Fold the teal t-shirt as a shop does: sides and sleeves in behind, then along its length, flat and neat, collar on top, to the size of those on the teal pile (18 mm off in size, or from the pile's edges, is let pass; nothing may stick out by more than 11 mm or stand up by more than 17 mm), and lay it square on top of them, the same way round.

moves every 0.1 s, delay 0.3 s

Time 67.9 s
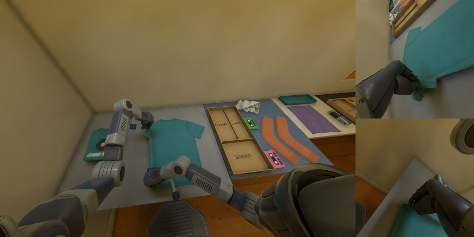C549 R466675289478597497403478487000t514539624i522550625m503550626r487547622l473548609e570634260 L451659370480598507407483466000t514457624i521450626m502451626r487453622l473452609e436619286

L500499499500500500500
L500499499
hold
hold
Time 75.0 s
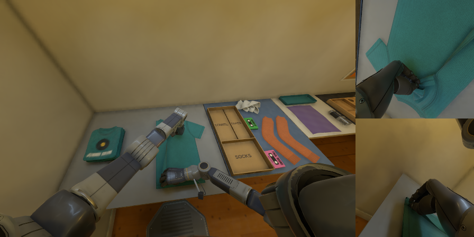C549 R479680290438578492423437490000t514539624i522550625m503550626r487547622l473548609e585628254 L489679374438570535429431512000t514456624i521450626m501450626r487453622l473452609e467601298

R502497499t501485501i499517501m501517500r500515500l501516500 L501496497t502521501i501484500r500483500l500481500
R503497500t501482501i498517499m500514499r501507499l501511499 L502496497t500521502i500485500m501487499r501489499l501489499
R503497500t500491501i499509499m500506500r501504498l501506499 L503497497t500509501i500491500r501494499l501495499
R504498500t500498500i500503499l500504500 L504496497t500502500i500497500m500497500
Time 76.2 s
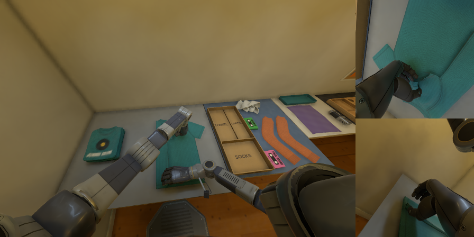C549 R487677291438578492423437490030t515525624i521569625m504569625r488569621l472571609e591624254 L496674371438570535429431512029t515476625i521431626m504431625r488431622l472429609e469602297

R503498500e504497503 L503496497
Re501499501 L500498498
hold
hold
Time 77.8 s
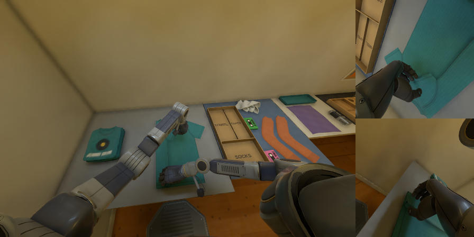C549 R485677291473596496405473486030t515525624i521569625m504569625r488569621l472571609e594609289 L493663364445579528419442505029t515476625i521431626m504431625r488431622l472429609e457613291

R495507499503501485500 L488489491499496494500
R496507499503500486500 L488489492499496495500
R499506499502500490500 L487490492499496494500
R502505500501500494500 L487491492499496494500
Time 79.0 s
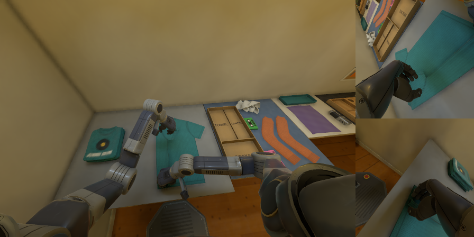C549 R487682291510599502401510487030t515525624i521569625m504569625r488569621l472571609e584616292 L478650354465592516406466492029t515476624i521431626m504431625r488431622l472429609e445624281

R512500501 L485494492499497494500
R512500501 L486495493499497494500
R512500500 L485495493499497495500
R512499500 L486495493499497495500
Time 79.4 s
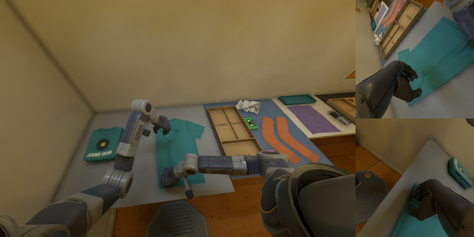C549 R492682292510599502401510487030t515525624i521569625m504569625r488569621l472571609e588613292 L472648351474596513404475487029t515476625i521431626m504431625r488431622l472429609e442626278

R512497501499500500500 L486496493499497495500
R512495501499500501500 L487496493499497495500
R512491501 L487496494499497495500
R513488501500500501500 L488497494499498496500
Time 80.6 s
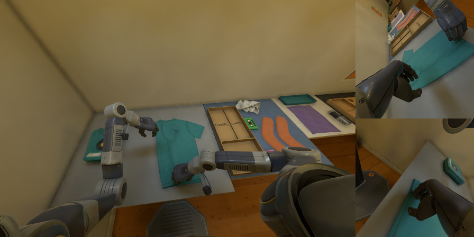C549 R506675294507600501401507487030t515525624i521569625m504569625r488569621l472571609e601601290 L458644345490599508403492478029t515476625i521431626m504431625r488431622l472429609e438629273

L501500499
L501500500
hold
hold
hold
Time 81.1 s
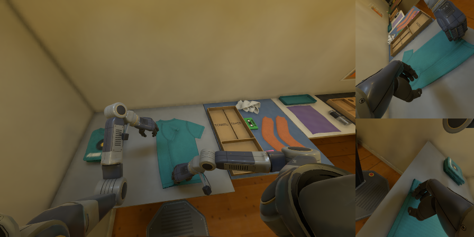C549 R506675294507600501401507487030t515525624i521569625m504569625r488569621l472571609e601601290 L459644345490599508403492478029t515476625i521431626m504431625r488431622l472429609e438628273

R489499498500500497500
R478499498501500493500
R474500498502500491500 L499500499
R476500498502500490500
R480500497501500491500
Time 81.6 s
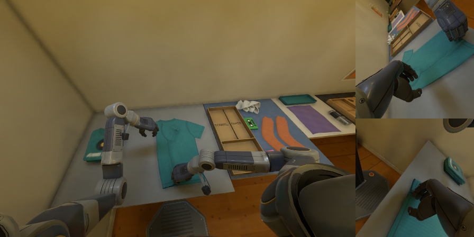C549 R502675293510599501401510487030t515525624i521569625m504569625r488569621l472571609e595605293 L459644345490599508403492479029t515476625i521431626m504431625r488431622l472429609e438628273

R483500498501500491500
R485500498502500491500
R488501498502500492500
R492503498501500495500
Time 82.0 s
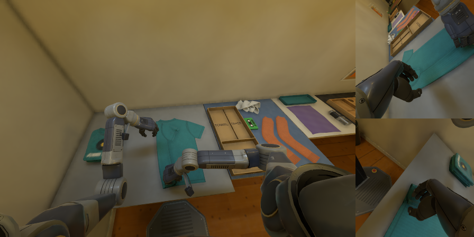C549 R494675293525597503404525487030t515525624i521569625m504569625r488569621l472571609e581612300 L459645345490599508403492479029t515476625i521431626m504431625r488431622l472429609e439628273

R494506498
R496509499
R497511499
R497511498
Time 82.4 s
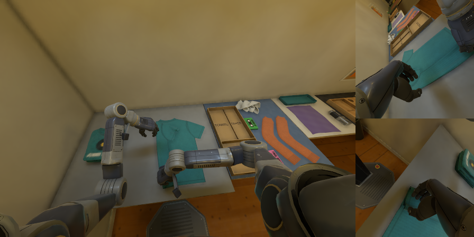C549 R489676292535594504407535488030t515525624i521569625m504569625r488569621l472571609e572614303 L459645345490599508403492479029t515476625i521431626m504431625r488431622l472429609e439629273

R498509498
R499505499
R498503499
R497501499
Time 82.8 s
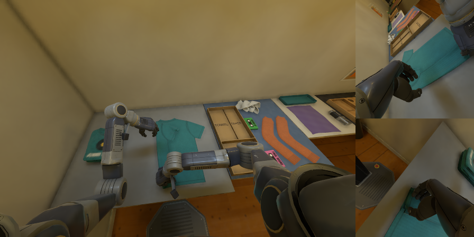C549 R487681292534594504407535488030t515525624i521569625m504569625r488569621l472571609e570615302 L459645345490599508403492479029t515476625i521431626m504431625r488431622l472429609e439629273

R496500499
R494500498
R492500498
R490500498i501502501
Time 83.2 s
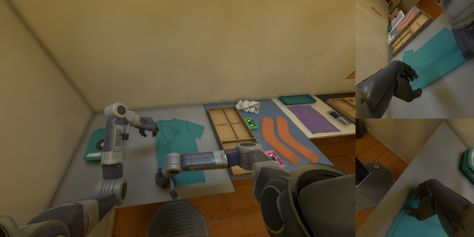C549 R486682292534594505407535488029t515525624i521568625m504568625r488569621l472571609e569616302 L459645345490599508403492479029t515476625i521431626m504431625r488431622l472429609e438628273

R490500498
R491500498
R492500498
R494500498i500503501m500502501
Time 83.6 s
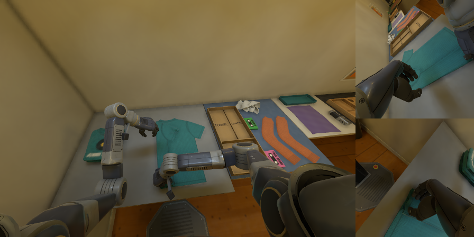C549 R483682292534594504407535488029t515525624i521568625m504568625r488569621l472571609e565616302 L459645345490599508403492479029t515476625i521431626m504431625r488431622l472429609e439628273

R496500498
R498498499
R499497499
R500494499m500501500
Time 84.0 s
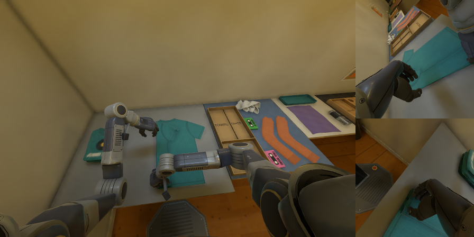C549 R479682291534594504407535488029t515525624i521568626m504569625r488569621l472571609e562617303 L459645345490599508403492479029t515476625i521431626m504431625r488431622l472429609e439628273

R501492500500500501500i499502500
R503490500500500503500i499500499m500499499
R505489500499500506500i500499499
R509488500499500508500i500498500
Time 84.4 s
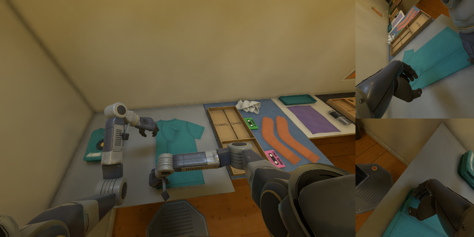C549 R479680291534594504407534488031t515525624i521570626m504570626r488569621l472571609e562616303 L459645345490599508403492479029t515476625i521431626m504431625r488431622l472429609e439628273

R512487500499500508500i500499500
R514485500499500507500
R514485500499500506500
R509491500500500504500
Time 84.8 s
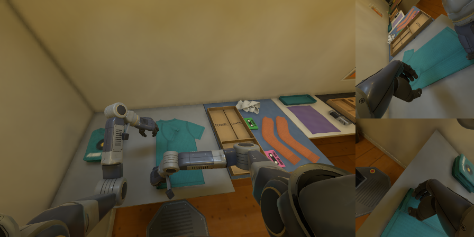C549 R482675292525597503404525487030t515525624i521569626m504569625r488569621l472571609e572616300 L459645345491599508403492479029t515476624i521431626m504431625r488431622l472429609e439628273

hold
hold
hold
R511496504499501501500 L499500491499500499500
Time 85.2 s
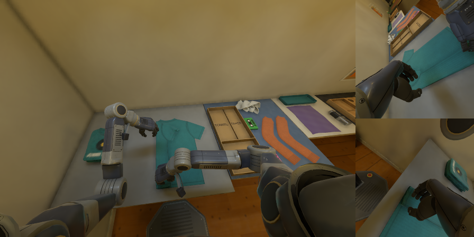C549 R486670292517599503402517487029t515525624i521569625m504569625r488569621l472571609e579614298 L459645345490599508403492479029t515476625i521431626m504431625r488431622l472429609e438629273

R523492509499502502500 L499500483
R529490511500503503500 L500501479499501499500
R530490511500503503500 L500502478499501498500
R530491514500503503500 L500502478498501498500
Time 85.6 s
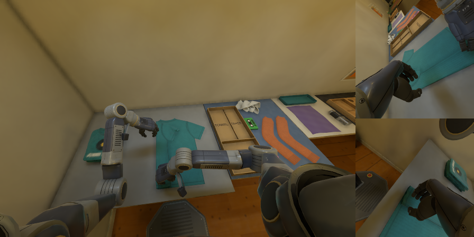C549 R489669293516599502402516488029t515525624i521569625m504569625r488569621l472571609e585612296 L459645342491599507403493479029t515476625i521431626m504431625r488431622l472429609e439630270

R530491516500503503500 L500503477498501498500
R531490517500504503500 L500503476498501498500
R531491519500504503500 L501504475498501498500
R530492520500504503500 L501504476498501498500
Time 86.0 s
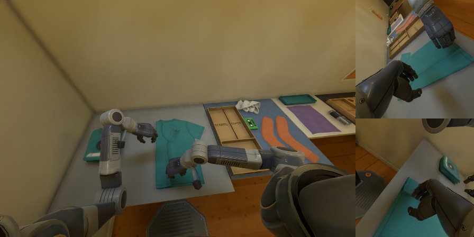C549 R502665300511599501401511493029t515525624i521569625m504569625r488569621l472571609e599604290 L458646333494600505402495480029t515476624i521431626m504431625r488431622l472429609e439633263

R529492522500504504500 L501504475498502498500
R528494523499504504500 L502505475498502497500
R526496524499504504500 L503506476498501497500
R523498526500505503500 L507507476498501499500
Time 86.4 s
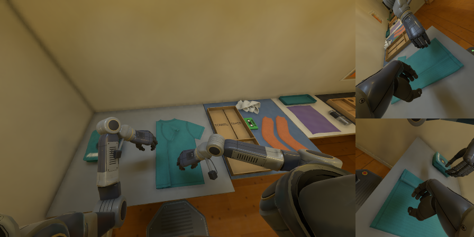C549 R515661308506600501400506499029t515525624i521569625m504569625r488569621l472571609e610596282 L459648323497600503402498482029t515476625i521431626m504431625r488431622l472429609e441635255

R520499528500506501500 L512507476
R519500531500506500500e500497504 L521508476500501500500
R518501534500507500500e498498508 L530509477
R517501538500507500500e496500511 L538510478500501500500
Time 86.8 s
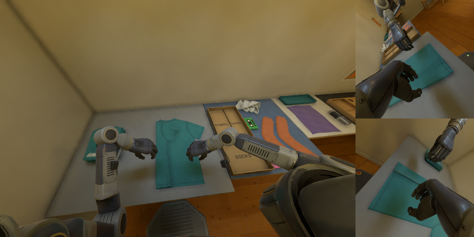C549 R526660320500600500400500506029t515525624i521569625m504569625r488569621l472571609e613594277 L462650312500600500401500484029t515476625i521431626m504431625r488431622l472429609e443637245

R515501539501507500500e494501514 L542510479
R513502539501507499500 L545511481500501499500
R511502539500507499500 L546511484500501499500
R508502537500507500500 L544511487
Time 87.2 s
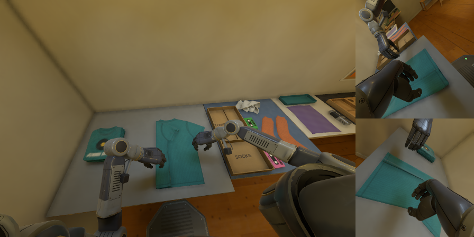C549 R534660336500600500401500516029t515525624i521569625m504569625r488569621l472571609e611593281 L476655303499600500401499485029t515476625i521431626m504431625r488431622l472429609e445637233

R506502534501507500500 L541512490500501499500
R504503529501506500500e490499516 L536511493
R502503525501505500500 L532511495
R500504522501505500500 L529511497
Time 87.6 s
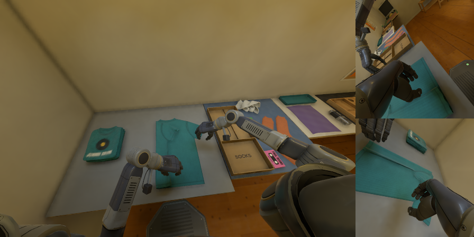C549 R539661354500600499404500527029t515525624i521569625m504569625r488569621l472571609e607594289 L496660296500600500401500486029t515476625i521431626m504431625r488431622l472429609e443637231

R499507519500505500500 L527511498
R499509517501504499500 L526510498
R499510515501503499500 L525510498
R499511514500503500500 L523510498
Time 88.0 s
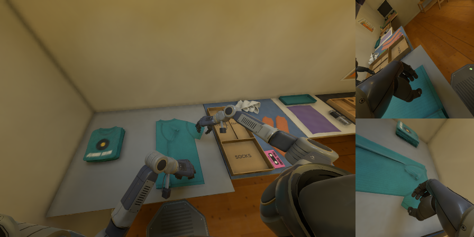C549 R539663365499600500406500534029t515525624i521569625m504569625r488569621l472571609e602595295 L511665295500600500401500487029t515476625i521431626m504431625r488431622l472429609e442637236

R498511513500504500500 L521509500
R498511511501504500500 L520509500
R499511509501503500500 L518509500
R499511507501502500500e491503507 L516508500
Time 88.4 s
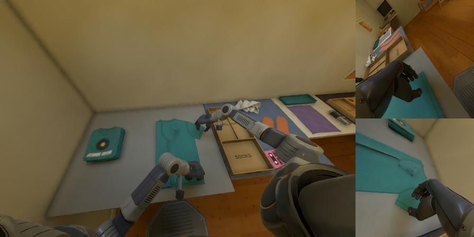C549 R539668372500600499408500539029t515525624i521569625m504569625r488569621l472571609e597597299 L522670294500600500401500487029t515476625i521431626m504431625r488431622l472429609e443637242

R498509506500502500500 L514507500
R499504504 L508504500
R499501500
hold
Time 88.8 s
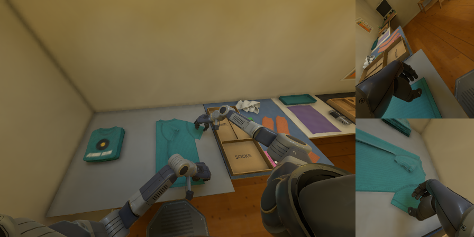C549 R539674376500600500410500543029t515525624i521569625m504569625r488569621l472571609e593599301 L530674295500600500401500487029t515476625i521431626m504431625r488431622l472429609e445637247

hold
L499499499
hold
R499498499
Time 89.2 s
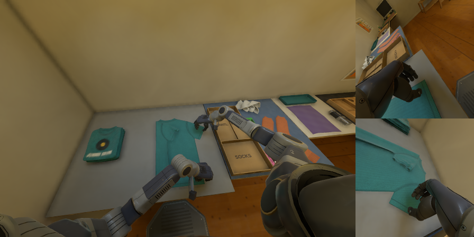C549 R539675377500600500410500544029t515525624i521569625m504569625r488569621l472571609e593599301 L531675295500600500401500487029t515476625i521431626m504431625r488431622l472429609e445637247

L499499499
hold
L499499499
hold
hold
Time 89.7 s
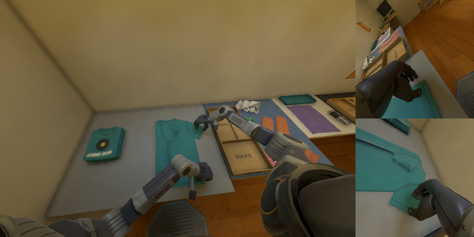C549 R539674377500600500410500544029t515525624i521569625m504569625r488569621l472571609e593599301 L531674295500600500401500487029t515476625i521431626m504431625r488431622l472429609e445637247

R502505500501500501500 L500505500
R504511500502499502500 L500511500
R503513500502499503500 L501514500
R502513500502499503500 L501514499
R501512499 L500512499
R500510499500499500500 L499511499
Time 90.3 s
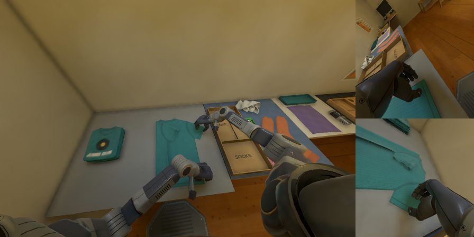C549 R540678377497600501410497543029t515525624i521569625m504569625r488569621l472571609e591603300 L531677295500600500401500487029t515476625i521431626m504431625r488431622l472429609e445637247

R499508499 L499509499
R499506499 L499506499
L500503499
hold
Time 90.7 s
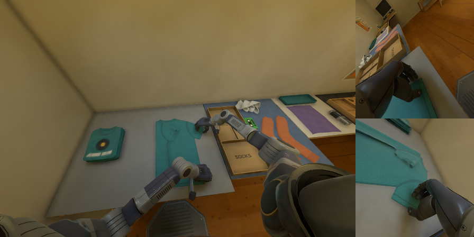C549 R541683378495600502409495542029t515525624i521569625m504569625r488569621l472571609e588605300 L532683296500600500401500487029t515476625i521431626m504431625r488431622l472429609e445637247

L499502499
hold
Rt500504500i500496500m500497500r500497500l500496500 Lt501495500i500505500m500504500r500504500l500504500
R498502499t500505500i500495500m500496500r500496500l500495500 L498502499i500506500r500505500l500505500
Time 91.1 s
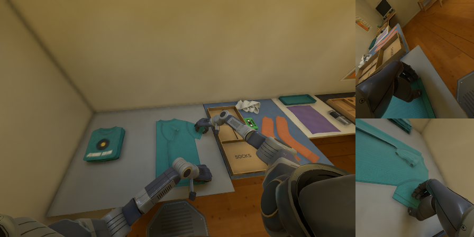C549 R541684378496600502409495542029t515525624i521569625m504569625r488569621l472571609e588606301 L532684296500600500401500487030t515476624i521431626m504431625r488431622l472429609e445637248

R497502500i500495500m500496500r500496500l500495500 L497502499t500494500i500506500m500505500r500505500l500505500
R496502500t500506500i500495500m500496500r500496500l500494500 L497502499t500494500i500506500m500505501r500505500l500505500
R496502501t500507500i500495500m500496501r500496500l500494500 L497502499t500494500i500506500r500505500l500505500
R495502501t500507500i500494500m500496501r500496500l501494500 L497502499t500494500i500507500m500505500r500505500l500505500
R495502500t500509499i500494500m500495500r500496500l501494500 L497502499t500493499i500507499m500507499r500505500l500505500
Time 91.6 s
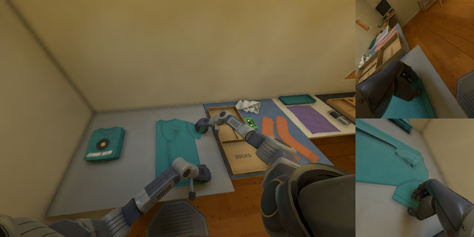C548 R540684379496600502409495542024t515525625i521564625m504565625r488565621l472566609e587605301 L531684296500600500401500487021t515473625i521438626m504436625r488436622l472434609e445637247

R496502500t500509499i500494500m500494500r500496500l500494500 L496502498t500492499i500507499r500505500l501505500
R496502500t500509499i500494500m500494500r500496500l500494500 L496502498i500506500m500506500r500505500l501506500
R496502500t500507499i500494499m500494499r500496500l500494500 L497502499t500494500i500505500m500505500r500505500l500505500
R496502500t500506500i500494499m500494500r500496500l500494500 L497502499t501494500i500506499m500505500r500505500l500505500
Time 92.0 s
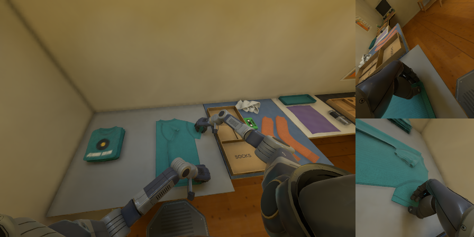C549 R539684379496600502409495542013t515530625i521557626m504559626r488560621l473558610e586605302 L530684296500600500401500487008t515468625i521446625m504443625r488443622l472441609e444637246

Rt500507500i500494499m500494500r500496500 Lt500493499m500506499r500505500l500505500
Rt500508499m500494500r500496500 Lt501496499i500504499m500502499r500505500l500505500
Rt501510499m500495499r500496500 Lt502484495i499510497m501505498
Rt502518494i499494497m500495497r500494500 Lt503473489i498516493m501507496
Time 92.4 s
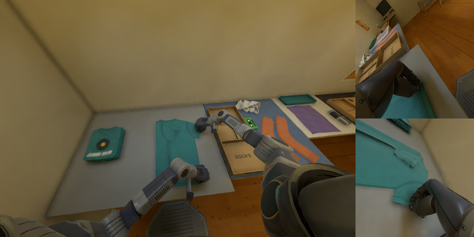C548 R538684380495600502409495542002t514534626i521551626m504552626r488555621l472551610e586605303 L529684296501600500401501487001t515464625i521449626m504448626r488449622l472447609e444637245

Rt503530488i499488495m501492496 Lt504465484i497520491m501510495
Rt505538481i498483491m501490494
Rt504536483i497483492
Ri496486493 Lt505465483
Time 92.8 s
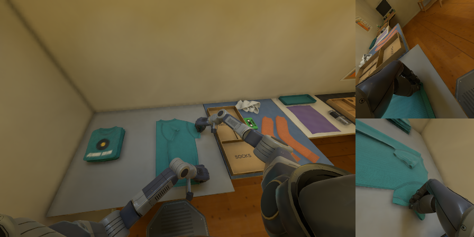C548 R538683380496600502409495542000t515537626i521549625m504549626r488549622l472549610e586605303 L529684296501600500401501487000t514463625i519449626m504449626r488453622l472451609e444637245

hold
Ri498485492
hold
R499502499
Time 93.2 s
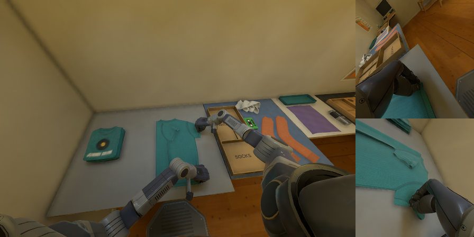C548 R537684380495600502409495542000t513542624i521547624m502551626r488547621l472549610e586605303 L529684296501600500401501487000t514463625i521449626m504449626r488453622l472451609e444637245

R499497499501499499500 L498499498
R499490499501497498500e506492502 L497496498500500498500
R497485498501496497500e508488504 L497494499501500496500i497521490
R495482497501496496500 L496493499501500495500
R491479497502494496500i498486493 L495492498501500495500m501510495
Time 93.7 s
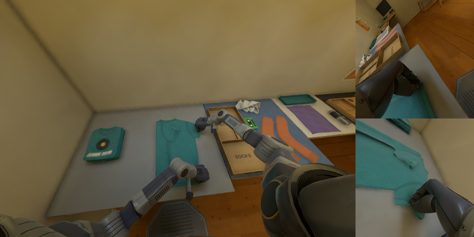C549 R537682379496600503409495541000t511548622i521546624m502549626r488547621l472549610e587604302 L529683295501600500401501487000t514463625i521449626m504449626r488453622l472451609e444637244

R488477497502493495500t507524487 L494493497501500494500i497519491
R485478497502493494500 L492493498501500493500t505471485
R482478497502493494500t503499501i500502500m502500499r500504500l500504500 L491493498500500493500
R479479496501492494500 L490493498500500494500
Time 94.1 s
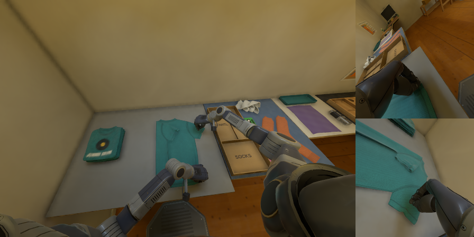C549 R535674379502600505406500533000t512549622i521546624m502549626r488547621l472549610e590598304 L528680295508600501401508487000t514457624i521454624m504448626r488453622l472451609e442637239

R476481496501492494500t504503499i499499499m501498498e492482515 L489494498501500494500
R474483496501492494500t503509496i499495498m500495498e489482516 L489495498501500493500
R473485495501492494500t502504498i500497499m500497498e486485516 L488495498501500493500
R471488494502492494500t502496501i501501501m500499500e483487516 L488496498501500493500
